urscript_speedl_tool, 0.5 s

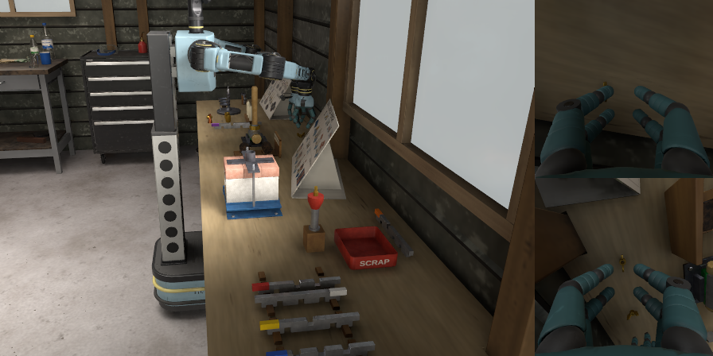R 164 557 2038, -1 100 0, -99 -1 16, 25, tips 19 -21 131, 19 21 131, -19 21 131, -19 -21 131. L 145 592 2265, -2 100 1, -37 -1 93, 26, tips 19 21 131, 19 -21 131, -19 -21 131, -19 21 131. Base. Camera 677, 0 37 93, 100 0 0

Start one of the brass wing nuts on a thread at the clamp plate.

speedl(in_tool([-0.005, -0.001, 0.036, 0.00, 0.00, -0.04]), a=5) # right
rq_move(197) # right
set_thumb([0.000, 0.000, 0.000]) # right
set_index([0.000, 0.000, 0.000]) # right
set_middle([0.000, 0.000, 0.000]) # right
set_ring([0.000, 0.000, 0.000]) # right
speedl(in_tool([-0.016, -0.035, 0.010, 0.00, -0.01, 0.02]), a=5) # left
rq_move(195) # left
set_thumb([0.000, 0.000, 0.000]) # left
set_index([0.000, 0.000, 0.000]) # left
set_middle([0.000, 0.000, 0.000]) # left
set_ring([0.000, 0.000, 0.000]) # left
set_base([0.000, 0.000, 0.000])
